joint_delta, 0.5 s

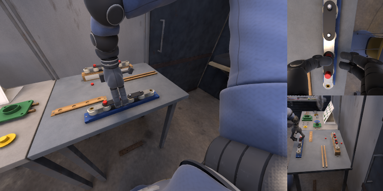R joints 140 31 -109 136 -65 34 14, 487 -79 69, 2 0 -100, -100 -1 -2, 18, tips 0 -19 153, 15 22 160, -15 22 160. Torso joints 409. Base. Camera 130 -40 385, 69 -33 -64, -43 -90 0

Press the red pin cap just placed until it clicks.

R505501497496501512494507t500492512i500500500m500500500 T499 B500500500
